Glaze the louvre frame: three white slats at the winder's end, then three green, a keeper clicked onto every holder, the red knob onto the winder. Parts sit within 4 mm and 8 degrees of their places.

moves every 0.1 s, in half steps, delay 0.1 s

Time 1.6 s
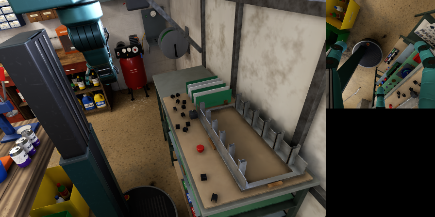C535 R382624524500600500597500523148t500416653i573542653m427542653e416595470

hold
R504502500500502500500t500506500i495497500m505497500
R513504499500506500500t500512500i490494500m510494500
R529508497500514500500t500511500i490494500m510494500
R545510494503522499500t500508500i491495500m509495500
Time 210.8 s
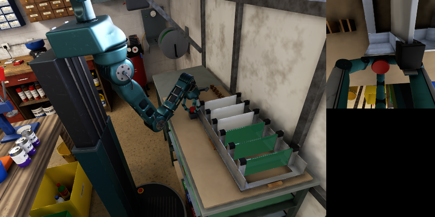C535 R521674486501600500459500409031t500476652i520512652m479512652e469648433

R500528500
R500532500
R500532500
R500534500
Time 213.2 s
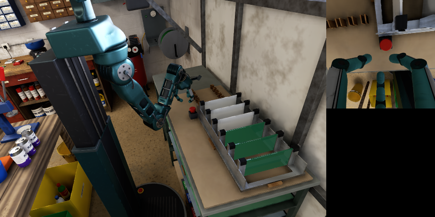C535 R512654489511599510458514410044t500470652i526515652m474515652e468648435

R482428555528498473500
R484434550526496472500
R489446540519496476500
R492464526514498485500
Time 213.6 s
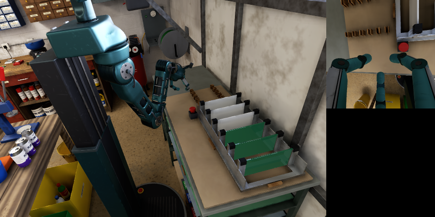C535 R509639500529591528464538415045t500469653i527515652m474515652e465648438

R497478516509498490500
hold
R501498502
hold
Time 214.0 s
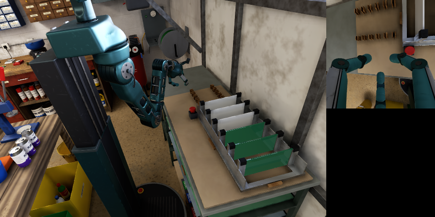C535 R509635503535588533468544416045t500469653i527515652m474515652e464648439

hold
hold
hold
hold
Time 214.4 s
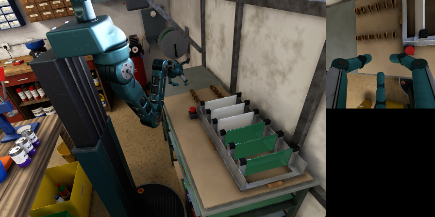C535 R509635503534588533468544416045t500469653i527515652m474515652e464648439

hold
hold
hold
hold
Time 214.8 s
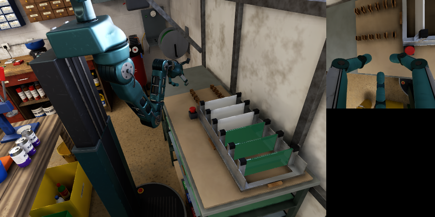C535 R509635503534588533468544416045t500469653i527515652m474515652e464648439

done
